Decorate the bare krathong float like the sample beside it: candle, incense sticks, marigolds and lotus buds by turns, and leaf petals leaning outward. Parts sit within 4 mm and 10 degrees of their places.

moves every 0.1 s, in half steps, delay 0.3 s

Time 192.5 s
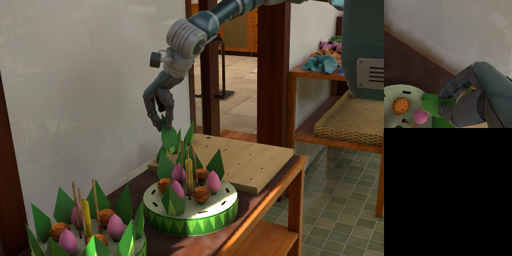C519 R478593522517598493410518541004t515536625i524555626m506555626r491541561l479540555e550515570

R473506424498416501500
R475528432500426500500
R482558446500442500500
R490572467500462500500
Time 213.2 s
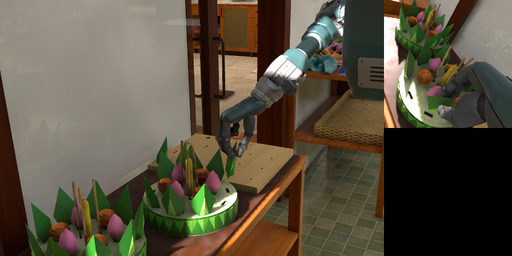C519 R521609516486597481403483485006t515535625i524556625m507557626r490541560l479540555e602542591

R501534493499506498500e518552487
R502540495e527562482
R502536499502502499500e530556483
R502534499e527548482
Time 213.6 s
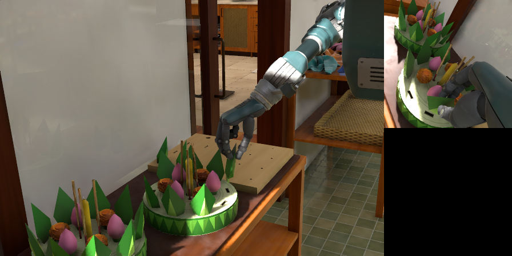C519 R520613516487597481402484487006t515535625i524556625m507557626r490541560l479540555e603547590

R501530497e526540485
R501518497e517524489
hold
hold
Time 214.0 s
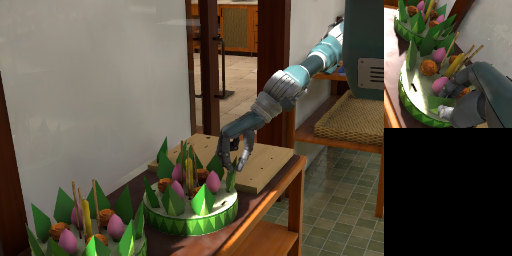C519 R520620516487597481402485488006t515535625i524556625m507557626r490541560l479540555e608558586

hold
R501500497t501503499i500499500m500498499
R500502496t500499500i500500501m500499500
Ri500501500m500501500
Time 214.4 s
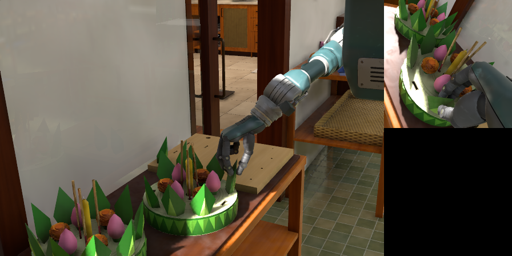C519 R520621516487597481402485488006t515535625i524556625m507557626r490541560l479540555e609559586

R501498497t500498500i500502499m500502500
Rt500498500i500503499m500503500
R501496497t500497500i500503500m500503500
R501496497t500493500i500508500m500509500r500500502l500500502
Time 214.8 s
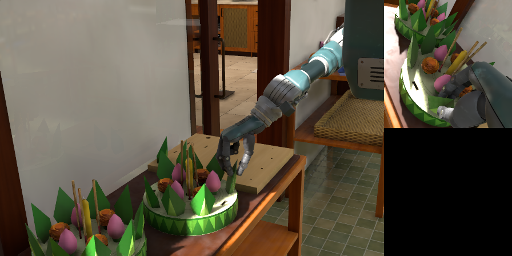C519 R520621516487597481402485488010t515533625i524558625m507558626r490541560l479540555e609559585

R501490497t500493500i500509500m500509500
R501466497l500500503
R499438498r500500502
R497408499
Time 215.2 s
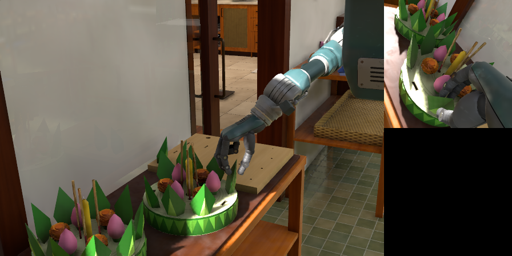C519 R520620516487597481402485488023t515528625i524565625m507566626r490541562l479540556e609559586

R492394506500504500500r500500502l500499501
R471414537503512501500r500500502
R445450570507522501500l500499501
R431486590507528501500r500499501
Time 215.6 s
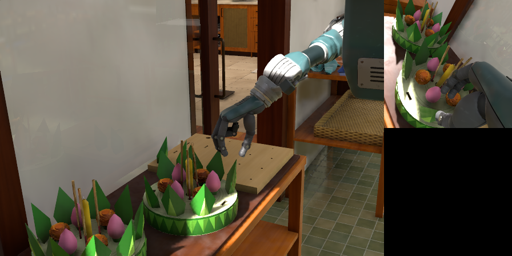C519 R520603517486597482402484489028t515525625i524568625m507569626r490541564l478540558e608551589

R426508595507532501500
R427518596509532500500
R427520596511532499500l501500501
R427520596509532500500
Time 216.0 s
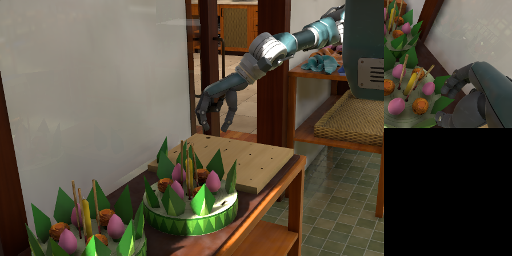C519 R504598538483598490402484510028t515525625i524568625m507569626r490540566l478539559e605548590

R427520596509532500500
R427520596510532497500e448506490
R427522596510530497500e443504488
R433530587508528498500
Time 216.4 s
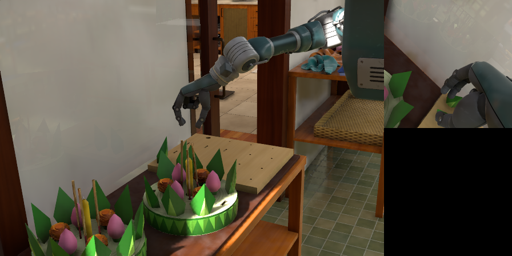C519 R491602556483599499406484529028t515525625i524568625m507569626r490540566l479539560e596550588

R444540572506524499500
R467546541506514499500
R490546512
R503530496
